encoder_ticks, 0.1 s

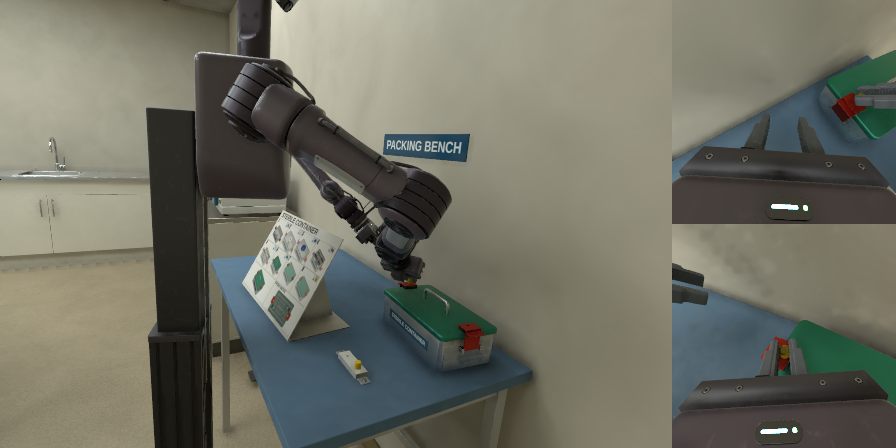R joints 60 24 -105 91 -4 -31 -102, 514 95 131, 55 55 -63, 70 -71 0, 14. L joints 69 77 -114 113 3 -19 -101, 496 266 160, 69 -28 -67, -37 -93 0, 40. Torso joints 916. Base. Camera 85 -855 506, 19 96 -22, 98 -18 6
2734,2326,858,3088,2005,1695,888,14,2828,2925,747,3338,2077,1830,898,40,916,0,0,2048

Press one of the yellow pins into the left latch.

2723,2312,852,3059,2008,1707,885,0,2829,2923,748,3334,2073,1832,901,40,915,0,0,2048
